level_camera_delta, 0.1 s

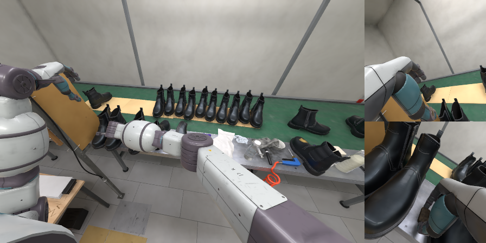R -385 674 559, -8 100 1, 2 -1 100, 25, tips 21 24 153, 23 84 155, 8 54 91. L -474 249 502, -6 85 53, 32 52 -79, 86, tips 21 -4 153, 30 -111 154, 6 -111 154. Base. Head 8 42. Camera 694, 0 67 74, 100 0 0

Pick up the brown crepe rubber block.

R500502501501500500482t502522495i503481494m500500496 L500500501500500500499t500499500i500500500 E500500
